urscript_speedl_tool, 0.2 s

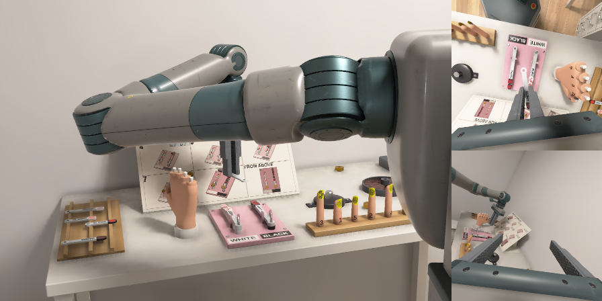R 517 156 1238, -90 7 44, 38 -40 84, 128. L -3 374 1211, -1 100 0, -85 -1 -53, 11. Camera 498, -1 26 97, 100 4 0

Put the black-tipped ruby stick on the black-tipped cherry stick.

speedl(in_tool([0.000, 0.000, 0.000, 0.00, 0.00, 0.00]), a=5) # right
rq_move(0) # right
speedl(in_tool([0.155, -0.107, 0.078, 0.00, 0.00, 0.73]), a=5) # left
rq_move(255) # left
